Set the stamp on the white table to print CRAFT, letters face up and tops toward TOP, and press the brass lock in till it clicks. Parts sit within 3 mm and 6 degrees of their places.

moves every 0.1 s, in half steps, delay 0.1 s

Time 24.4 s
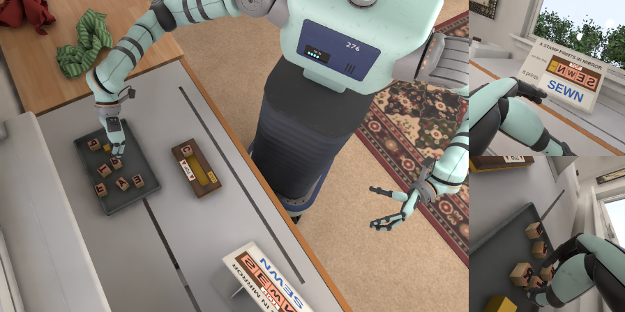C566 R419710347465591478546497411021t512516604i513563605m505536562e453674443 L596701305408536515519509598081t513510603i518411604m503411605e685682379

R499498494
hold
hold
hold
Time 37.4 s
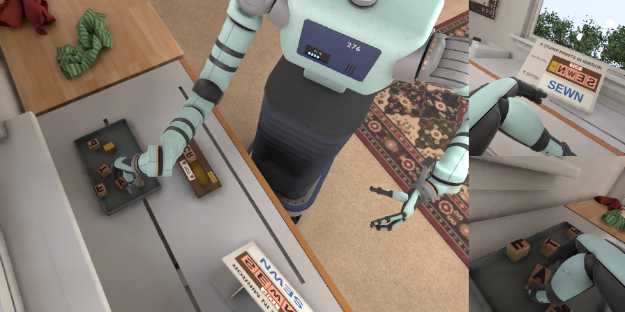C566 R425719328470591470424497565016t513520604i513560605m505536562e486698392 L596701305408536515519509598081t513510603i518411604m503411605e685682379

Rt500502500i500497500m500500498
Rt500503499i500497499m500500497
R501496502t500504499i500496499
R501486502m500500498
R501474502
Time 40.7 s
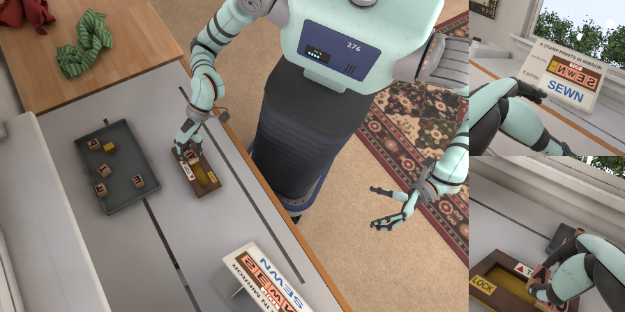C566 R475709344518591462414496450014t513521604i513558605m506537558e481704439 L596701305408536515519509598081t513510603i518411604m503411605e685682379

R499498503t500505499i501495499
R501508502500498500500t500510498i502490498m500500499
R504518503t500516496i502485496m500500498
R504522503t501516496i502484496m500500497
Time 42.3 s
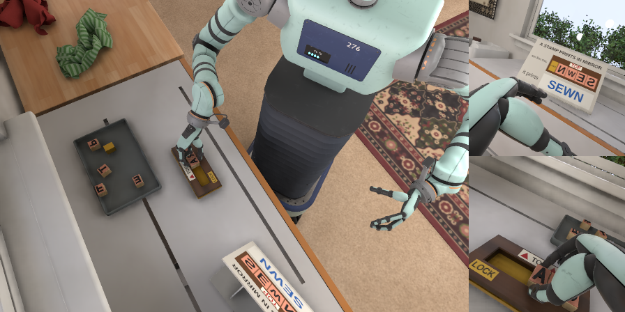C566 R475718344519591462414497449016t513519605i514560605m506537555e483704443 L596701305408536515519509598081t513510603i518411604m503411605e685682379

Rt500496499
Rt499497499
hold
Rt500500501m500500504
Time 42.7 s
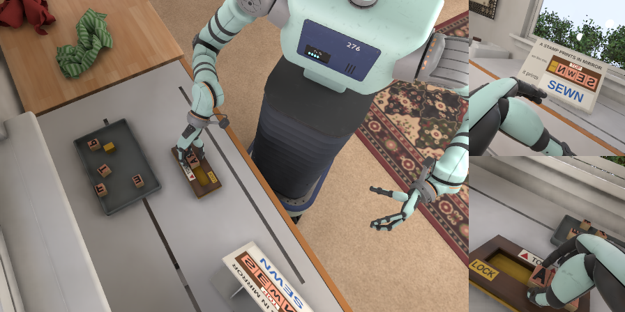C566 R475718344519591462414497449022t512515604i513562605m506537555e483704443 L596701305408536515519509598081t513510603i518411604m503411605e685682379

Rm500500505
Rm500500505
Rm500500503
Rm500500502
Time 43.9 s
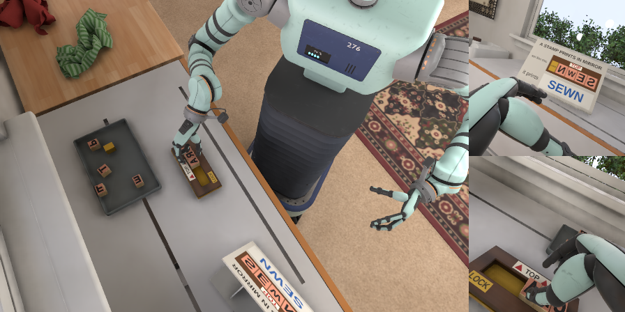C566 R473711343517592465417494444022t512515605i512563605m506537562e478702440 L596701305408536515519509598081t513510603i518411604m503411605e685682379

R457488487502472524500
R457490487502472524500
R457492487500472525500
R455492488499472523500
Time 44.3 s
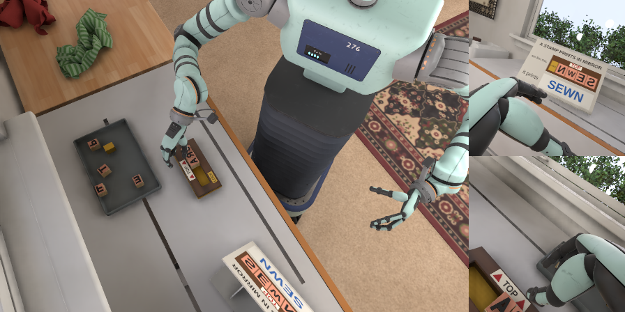C566 R464709340507595469432482429022t512515605i512563605m506537562e468693442 L596701305408536515519509598081t513510603i518411604m503411605e685682379

R454492486501470522500
R451492485501470522500
R450494484500470521500
R450494484501470520500
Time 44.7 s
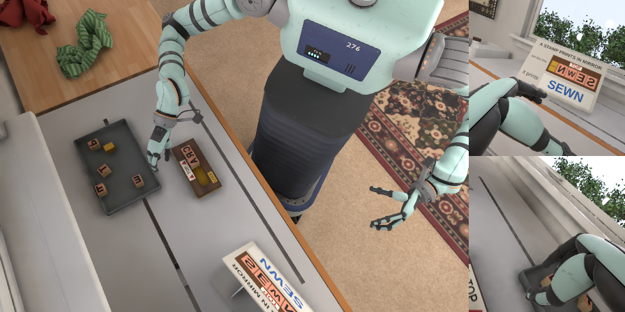C566 R453708337497596471454473415022t512515605i512563605m506537562e460684443 L596701305408536515519509598081t513510603i518411604m503411605e685682379

R449496485504470520500
R449496485504470520500
R449496485506470520500
R449496485506470520500
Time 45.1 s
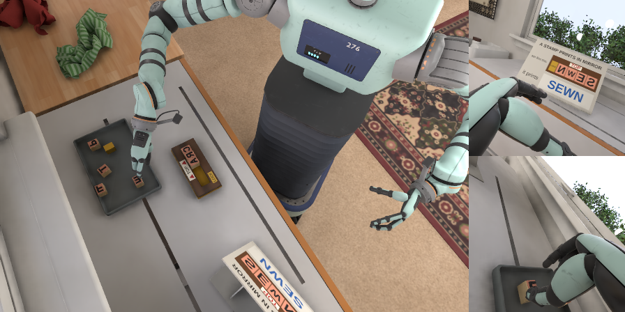C566 R441708333489595472479470407022t512515605i512563605m506537562e452673441 L596701305408536515519509598081t513510603i518411604m503411605e685682379

R449496485509470520500
R450498484510470519500
R453498484510470519500
R456498485510472522500
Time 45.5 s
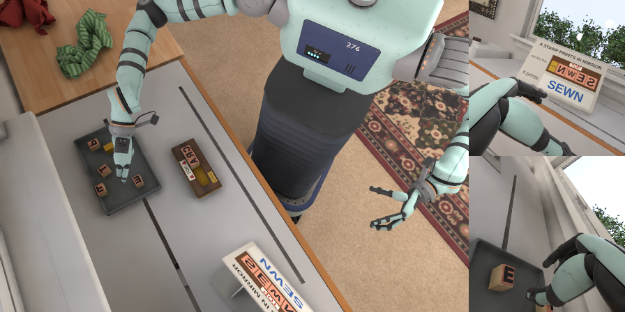C566 R428708329481595475508476403022t512515605i512563605m506537562e446662432 L596701305408536515519509598081t513510603i518411604m503411605e685682379

R457500487510472522500
R458502486511472521500
R459504488511472524500
R461504487508472523500
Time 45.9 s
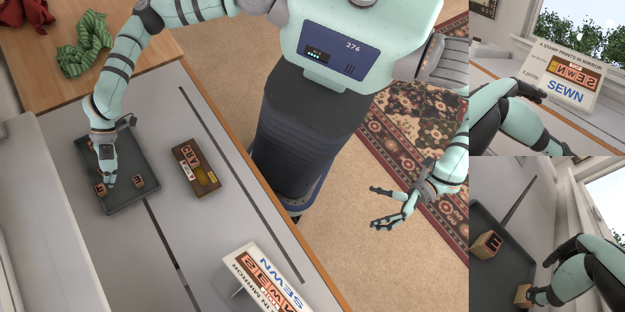C566 R419709326472593477529486405022t512515605i512563605m506537562e446662425 L596701305408536515519509598081t513510603i518411604m503411605e685682379

R467504490508476519500
R478502493506484515500
R489500497502492508500
hold
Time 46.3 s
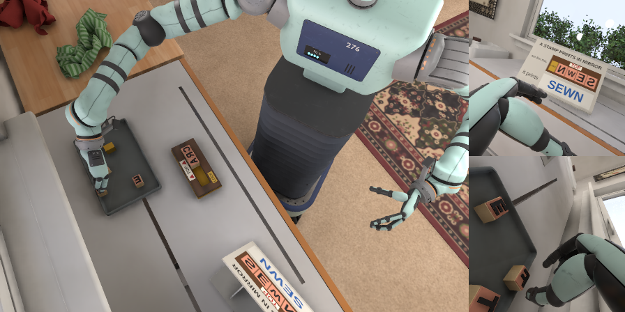C566 R411711323464590477547496412022t512515605i512563605m506537562e447664418 L596701305408536515519509598081t513510603i518411604m503411605e685682379

hold
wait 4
R503496501
hold
hold
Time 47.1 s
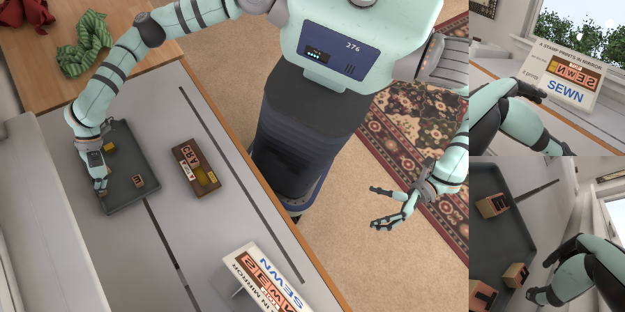C566 R411711323463590476548496412022t512515605i512563605m506537562e447664417 L596701305408536515519509598081t513510603i518411604m503411605e685682379

R501510502
R501524502
R501528502
R501524502
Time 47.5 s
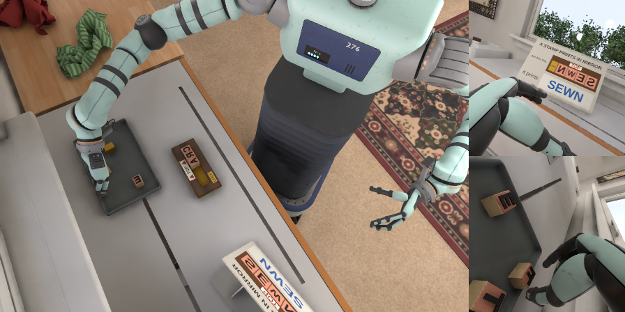C566 R411715323463590476548496412022t512515605i512563605m506537562e448665416 L596701305408536515519509598081t513510603i518411604m503411605e685682379

R503516501
R501510502t500504500i500497500
R501506502t500506500i500495500
Ri500495500
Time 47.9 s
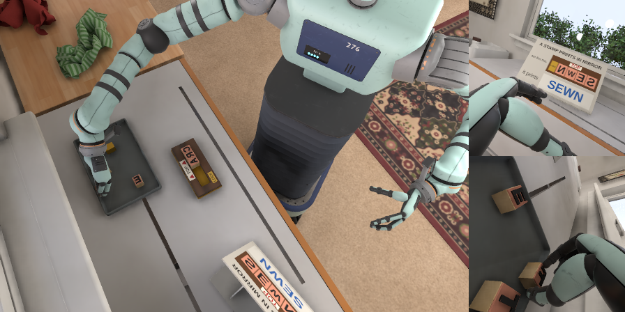C566 R411719323463590476548496412020t512517605i512562605m506537562e449668416 L596701305408536515519509598081t513510603i518411604m503411605e685682379

Rt501504499i501496499
Rt501504499i501496499m500500498
Rt500504499
Rm500500497
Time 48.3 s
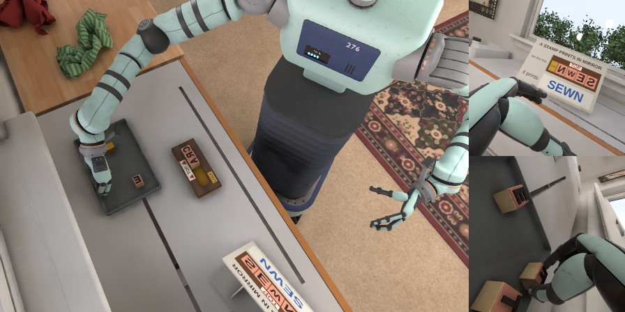C566 R411719323463590476548496412014t513521604i513558605m506537561e449668415 L596701305408536515519509598081t513510603i518411604m503411605e685682379

hold
R501486502
R501474502
R501462502
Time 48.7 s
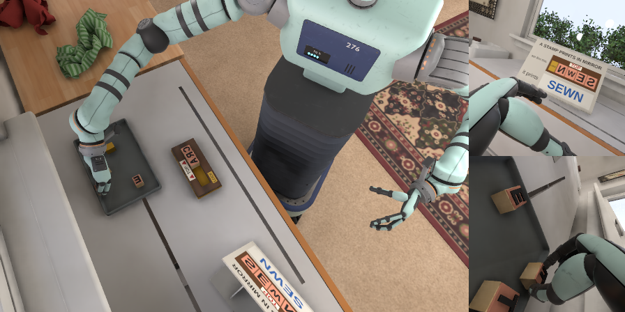C566 R411717323463590476548496412014t513521604i513558605m506537559e449668416 L596701305408536515519509598081t513510603i518411604m503411605e685682379

R502456504
R512468509503508501500
R523484517506518499500
R537490526507526496500
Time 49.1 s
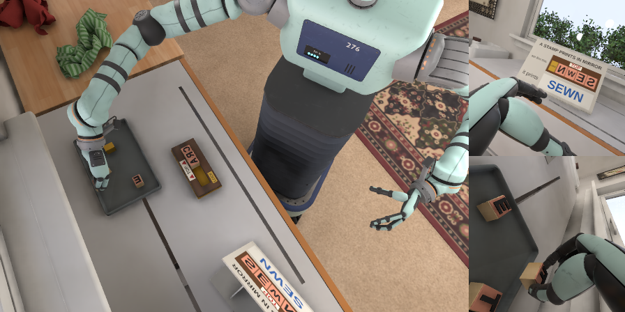C566 R412711324462590479544498410014t513521604i513558605m506537559e447664418 L596701305408536515519509598081t513510603i518411604m503411605e685682379

R549490533507532496500
R558490532509534495500
R561490529508536494500
R563490525506538494500
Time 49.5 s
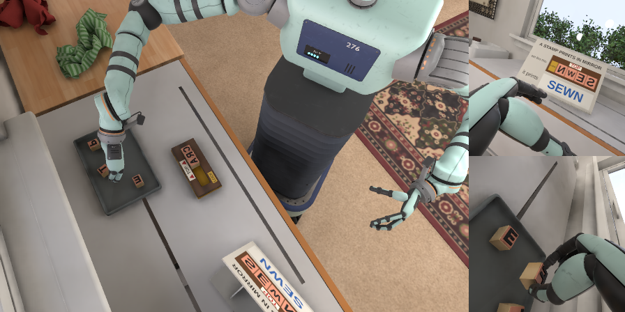C566 R423709331461592494521503402014t513521604i513558605m506537559e445658427 L596701305408536515519509598081t513510603i518411604m503411605e685682379

R569490522507538496500
R571490518507538496500
R574492515505538497500
R577492513505538497500
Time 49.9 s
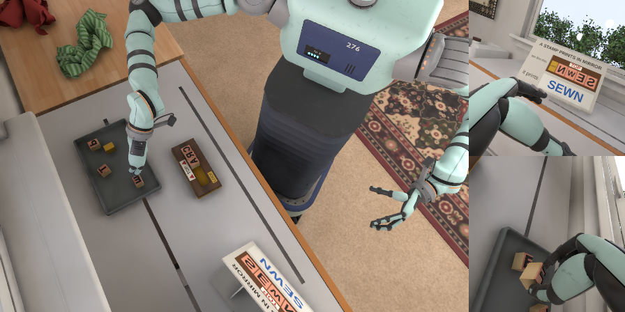C566 R438708336463593509493507401014t513521604i513558605m506537559e445658428 L596701305408536515519509598081t513510603i518411604m503411605e685682379

R579492512506538499500
R579492507504538500500t502504500i500497500
R582494504504538500500
R581496502504538500500
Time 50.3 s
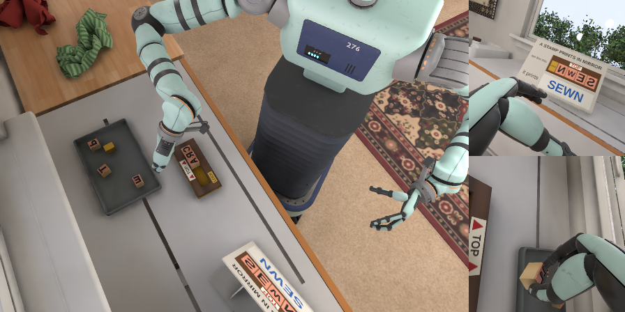C566 R455707339468592521465509407014t513521605i513559605m506537559e446662421 L596701305408536515519509598081t513510603i518411604m503411605e685682379

R579496503505538502500
R575496500505538504500t499503499i500496499
R573498497503538505500e525492412
R565500494501536506500t499502499i500497499e516452407
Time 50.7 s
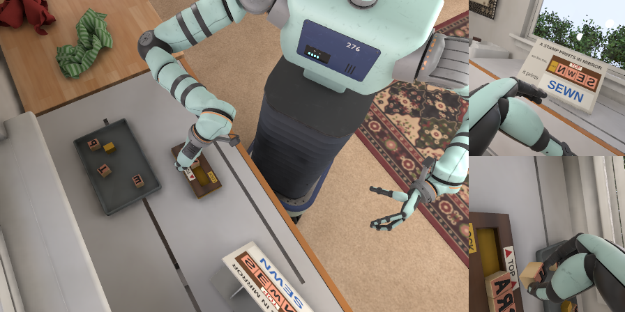C566 R472707339474591531440510421014t514521605i513559605m506537559e451668405 L596701305408536515519509598081t513510603i518411604m503411605e685682379

R552502495501536506500t500503499e513422407
R530506497499536510500e516414416
R511506499498534513500i500497500e519422431
R492504502495528512500e517442455
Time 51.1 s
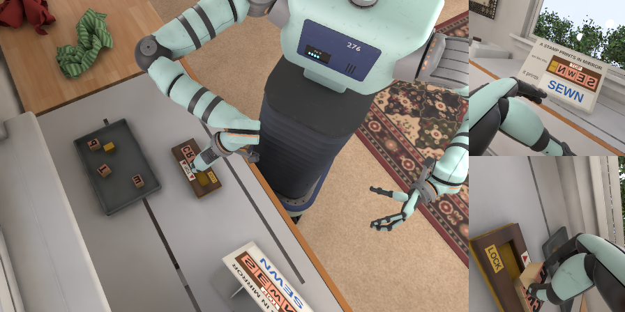C566 R481708338476590536421503439014t513521604i513559605m506537559e454654386 L596701305408536515519509598081t513510603i518411604m503411605e685682379

R483504502494520510500e508464477
R486500503496512505500e504482491 L499496503
R495498503500504500500
hold
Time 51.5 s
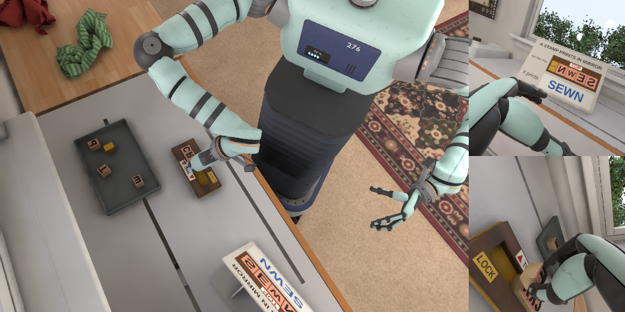C566 R479709338475590537413496450014t513521604i512559605m506537558e457645379 L596701305408536515519509598081t513510603i518411604m503411605e685682379

hold
R502508504498494501500t499505499i501494499
R503520505496490502500t500508498i502491498m500500498e499516503
R503524505m500500497e502512499
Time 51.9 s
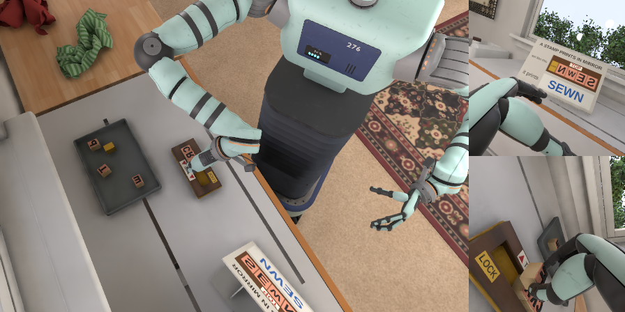C566 R479711338474590536415496448014t513521604i513558605m506537558e457645380 L596701305408536515519509598081t513510603i518411604m503411605e685682379

R500522504e504510498
R499518503t500509498i500491498m500500497
R500516504t501510498i501490498
R499510503
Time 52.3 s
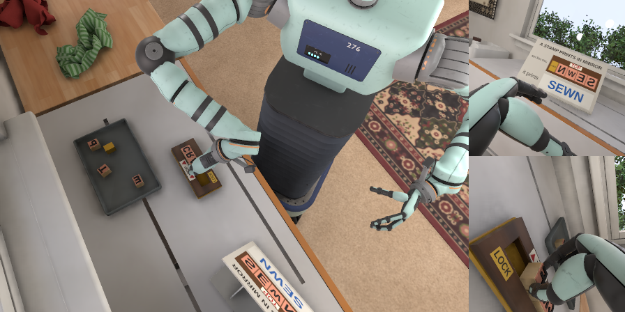C566 R479716338473590535416495446013t512522604i513558605m506537555e457648379 L596701305408536515519509598081t513510603i518411604m503411605e685682379

R499506503t501507498i501492498
R499502503t500502499i500497499
Rt500499500i500501500m500500501
Rt500499500i500502500
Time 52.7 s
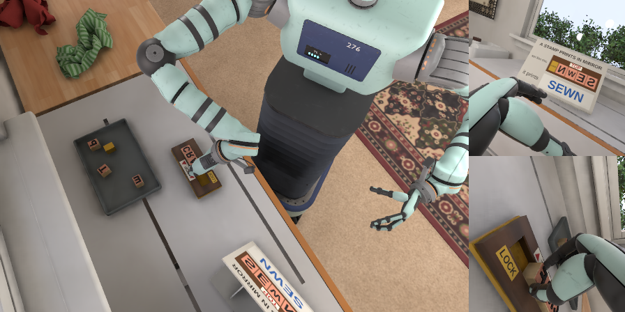C566 R479718339473590535416495446014t513521604i513558605m506537554e457650380 L596701305408536515519509598081t513510603i518411604m503411605e685682379

R501498502t500498500i500502500
Rt500498500i500502500
Rt500497500i500503500
Rt500497500m500500502
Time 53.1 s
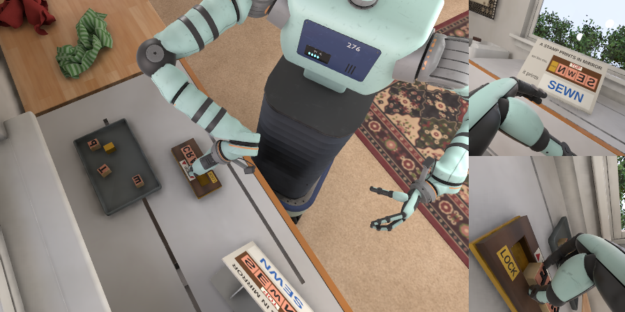C566 R479718339473590535416495446018t513519604i513561605m506537555e457650380 L596701305408536515519509598081t513510603i518411604m503411605e685682379

Rt500497500m500500505
Rm500500505
Rm500500505
hold
hold
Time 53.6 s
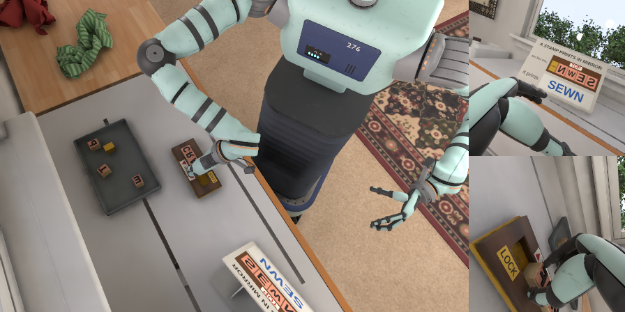C566 R479718339473590535416495446021t513516604i513563605m506536561e457650380 L596701305408536515519509598081t513510603i518411604m503411605e685682379

R499488503
R499478503
R499470503e499468494
R497464504499500498500
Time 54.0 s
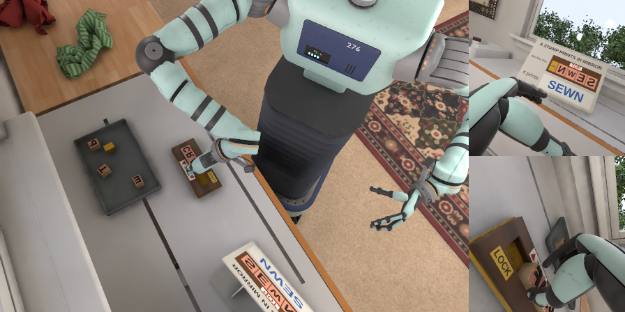C566 R479715339473590535416495446021t513516604i513563605m506536562e457648380 L596701305408536515519509598081t513510603i518411604m503411605e685682379

R479470502494500494500
R456480503486500491500
R432484505479498486500
R412486506474498482500
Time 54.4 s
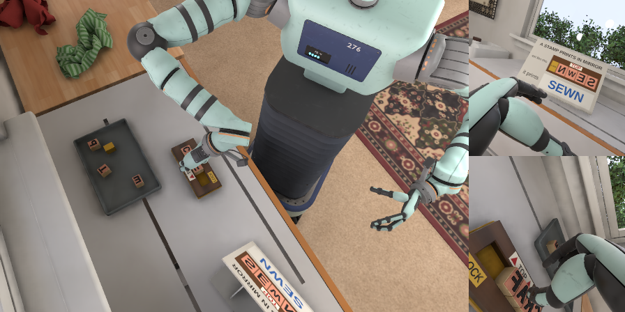C566 R472710338478593528416496446021t513516604i513563605m506536562e453643385 L596702305408536515519509598081t513510603i518411604m503411605e685682379

R405488505472496481500
R405490505470494482500
R407492505470492482500
R406494503469492480500
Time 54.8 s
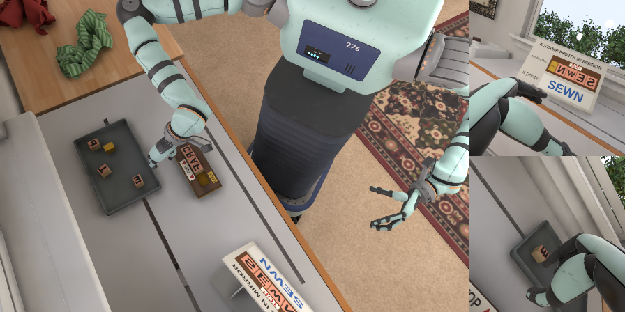C566 R453708339491599508417497444021t513516604i513563605m506536562e444643409 L596701305408536515519509598081t513510603i518411604m503411605e685682379

R408496502471490479500
R409498504472490481500
R410500505471490479500
R412504504473488478500
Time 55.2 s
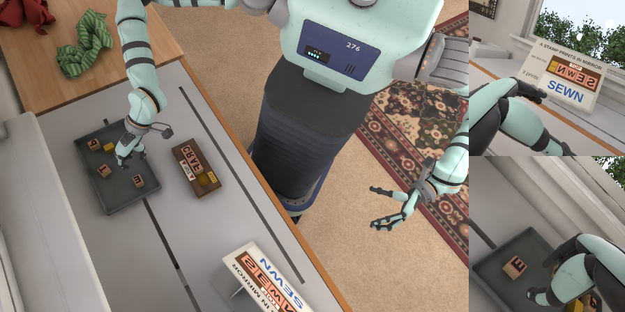C566 R433708338506599488421497439021t513516604i513563605m506536562e442639426 L596701305408536515519509598081t513510603i518411604m503411605e685682379

R413506503474486477500
R416508504475486479500
R428508502478488485500
R445506500483492489500e500518487
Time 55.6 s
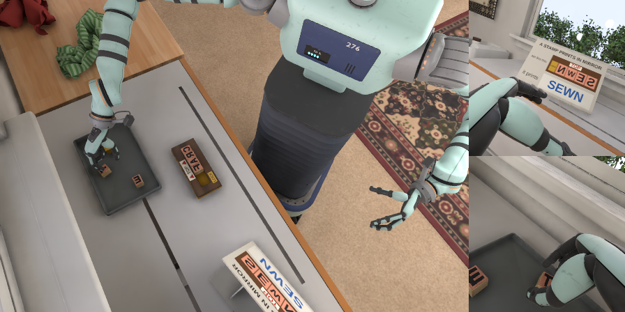C566 R415710338524593472427498432021t513516604i513563605m506536562e442638431 L596701305408536515519509598081t513510603i518411604m503411605e685682379

R469500501490498494500e500512491
hold
hold
R503498501
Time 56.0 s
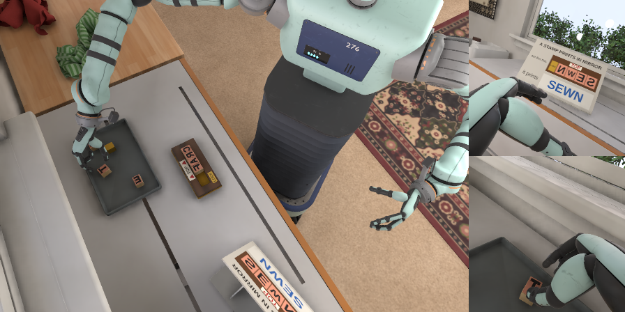C566 R410711338528590467428497430021t513516604i513563605m506536562e442640429 L596701305408536515519509598081t513510603i518411604m503411605e685682379

R503500501
R503512501
R503526501
R500528500
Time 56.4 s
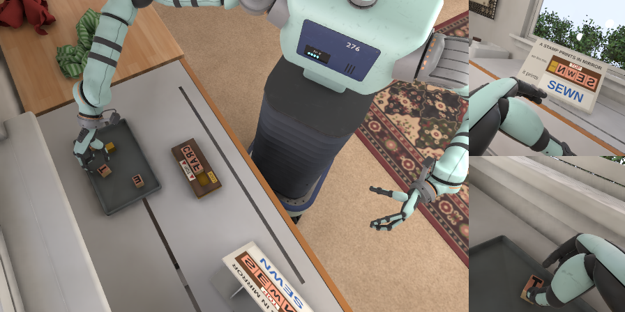C566 R410713338528590467428497430021t513516604i513563605m506536562e442641429 L596701305408536515519509598081t513510603i518411604m503411605e685682379

R500524500
R501518502
R503510501t500502500i500497500
R503504501t500504500i500495500
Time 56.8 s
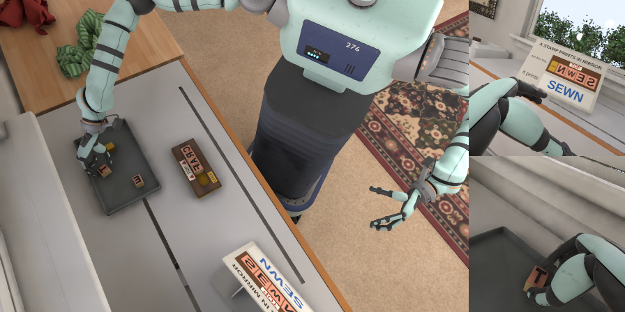C566 R410718338528590467428497430021t513516604i513563605m506536562e442646427 L596701305408536515519509598081t513510603i518411604m503411605e685682379

R501502502t500504500i500495500
Rt500504500
Ri500496499
Rm500500498
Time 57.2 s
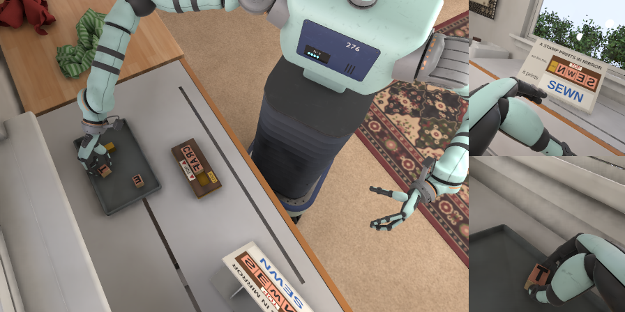C566 R410719338528590467428497430015t513520604i513559605m506536562e442646427 L596701305408536515519509598081t513510603i518411604m503411605e685682379

Rt500503499i500496499
R503494501m500500498
R503486501m500500498
R501474502t500503500
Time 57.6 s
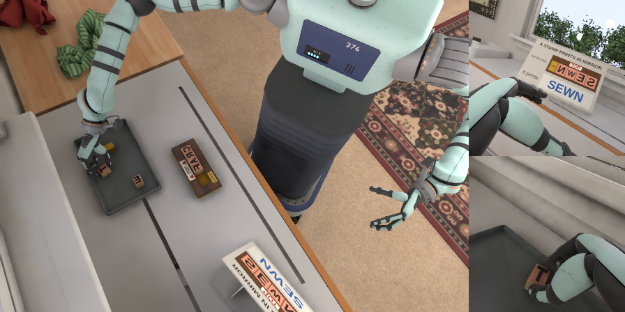C566 R410719338528590467428497430015t513520604i512557605m506536560e442646427 L596701305408536515519509598081t513510603i518411604m503411605e685682379

R501462502
R507456501
R527464499
R549474499500504500500
